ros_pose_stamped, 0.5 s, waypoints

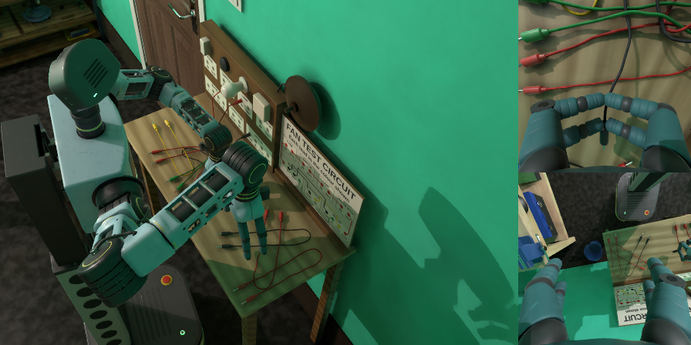R 315 -356 436, 0 0 -100, 0 100 0, 112, tips 19 -66 131, 19 66 131, -19 66 131, -19 -66 131. L 387 97 39, -2 6 -100, 93 38 0, 0, tips 19 6 109, 19 -6 109, -19 -9 109, -19 9 109. Base. Camera 103 -936 1382, 25 59 -77, 93 -37 2
right_pose: {position: {x: 0.3154, y: -0.3556, z: 0.4359}, orientation: {x: 0.000, y: -1.000, z: -0.002, w: 0.001}}
right_gripper: {position: 0.1117}
right_thumb: {thumb_x: 0.0186, thumb_y: -0.0659, thumb_z: 0.1312}
right_index: {index_x: 0.0186, index_y: 0.0657, index_z: 0.1312}
right_middle: {middle_x: -0.0186, middle_y: 0.0657, middle_z: 0.1312}
right_ring: {ring_x: -0.0186, ring_y: -0.0657, ring_z: 0.1312}
left_pose: {position: {x: 0.3866, y: 0.0967, z: 0.0392}, orientation: {x: -0.558, y: -0.829, z: -0.018, w: 0.026}}
left_gripper: {position: 0.0000}
left_thumb: {thumb_x: 0.0186, thumb_y: 0.0060, thumb_z: 0.1086}
left_index: {index_x: 0.0186, index_y: -0.0063, index_z: 0.1085}
left_middle: {middle_x: -0.0186, middle_y: -0.0087, middle_z: 0.1086}
left_ring: {ring_x: -0.0186, ring_y: 0.0089, ring_z: 0.1086}
base: {forward: 0.0000, left: 0.0000, turn_left: 0.000}

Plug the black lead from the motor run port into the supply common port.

right_pose: {position: {x: 0.3151, y: -0.3549, z: 0.4362}, orientation: {x: 0.000, y: -1.000, z: -0.001, w: 0.001}}
left_pose: {position: {x: 0.3495, y: 0.2262, z: 0.0781}, orientation: {x: -0.318, y: -0.948, z: -0.002, w: 0.017}}
left_thumb: {thumb_x: 0.0186, thumb_y: 0.0042, thumb_z: 0.1075}
left_index: {index_x: 0.0186, index_y: -0.0036, index_z: 0.1065}
left_middle: {middle_x: -0.0186, middle_y: -0.0047, middle_z: 0.1062}
left_ring: {ring_x: -0.0186, ring_y: 0.0048, ring_z: 0.1062}
